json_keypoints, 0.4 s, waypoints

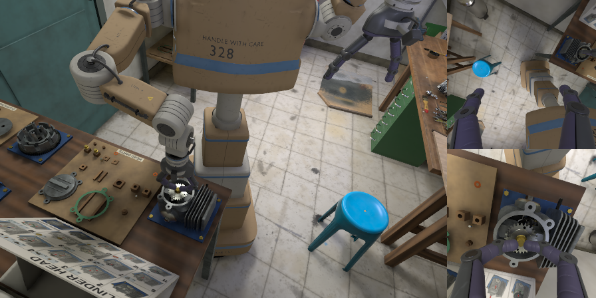R 386 -190 92, -1 -1 -100, 24 97 -1, 7, tips 0 -13 130, 0 11 131. L 345 222 485, 0 0 -100, 0 -100 0, 126, tips 0 75 146, 0 -74 147. Base. Camera 841 -165 790, -66 14 -74, 9 99 10
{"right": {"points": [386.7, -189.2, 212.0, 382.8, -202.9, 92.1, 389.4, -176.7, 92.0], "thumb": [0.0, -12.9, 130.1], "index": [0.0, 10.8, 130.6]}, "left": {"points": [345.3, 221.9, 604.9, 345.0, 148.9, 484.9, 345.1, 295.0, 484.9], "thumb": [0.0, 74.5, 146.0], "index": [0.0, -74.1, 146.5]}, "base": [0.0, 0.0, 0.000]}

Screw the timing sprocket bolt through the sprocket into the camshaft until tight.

{"right": {"points": [385.4, -191.0, 209.8, 375.6, -195.4, 89.8, 393.5, -186.4, 89.7], "thumb": [0.0, -1.3, 122.2], "index": [0.0, -6.6, 118.7]}, "left": {"points": [345.6, 221.2, 605.0, 345.1, 148.3, 484.9, 345.2, 294.4, 485.1]}}
